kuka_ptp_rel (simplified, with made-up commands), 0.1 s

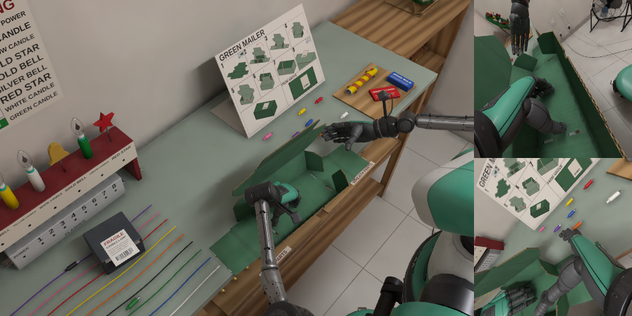R joints -61 65 51 121 94 -20 78, 454 -363 104, 51 81 -29, 65 -58 -49, 96, tips 15 -36 106, 21 129 107, 4 130 108, -13 131 104, -31 125 83. L joints 66 8 -64 73 80 -71 -50, 481 -117 17, 1 -1 -100, 20 98 -1, 76, tips 15 -2 124, 21 -92 125, 4 -93 125, -12 -93 122, -28 -94 108. Torso joints 220. Base. Camera 221 587 1142, 33 -55 -76, -86 -51 0

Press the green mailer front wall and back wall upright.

R: PTP_REL {A1 5.13, A2 0.07, A3 -3.21, A4 -2.50, A5 4.19, A6 -3.78, A7 -1.18}
L: PTP_REL {A1 -0.13, A2 -0.08, A3 -0.04, A4 -0.28, A5 0.03, A6 0.11, A7 -0.22}
L: GRIP(75.5)
SET_torso({t1 1.2})
